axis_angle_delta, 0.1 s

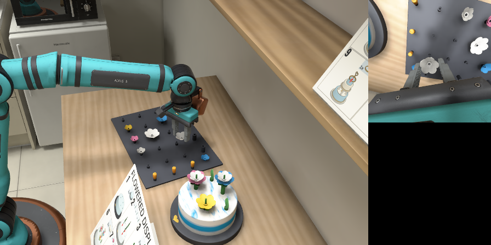R 752 95 122, 0 0 -100, -70 71 0, 41. Camera 670 -948 982, 7 79 -61, 100 -8 1

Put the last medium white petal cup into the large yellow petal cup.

position: 0.9 -6.3 2.5; rotation: -0.01 0.09 1.00 1.0; gripper: 4.0
